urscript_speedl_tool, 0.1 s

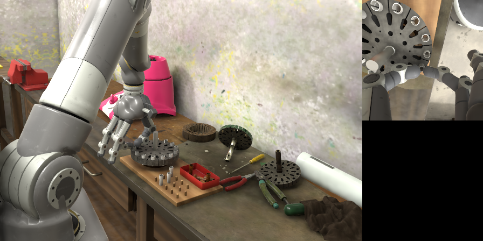R -123 544 1194, 0 100 0, -77 0 -64, 4, tips 0 -16 158, 30 95 176, 0 11 160, -30 96 176. Camera 611, 2 35 94, 100 -5 0

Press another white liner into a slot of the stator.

speedl(in_tool([-0.002, -0.001, 0.026, 0.00, 0.00, 0.00]), a=5)
rq_move(255)
set_thumb([0.000, 0.000, 0.000])
set_index([0.000, 0.000, 0.000])
set_middle([0.000, 0.000, 0.000])
set_ring([0.000, 0.000, 0.000])
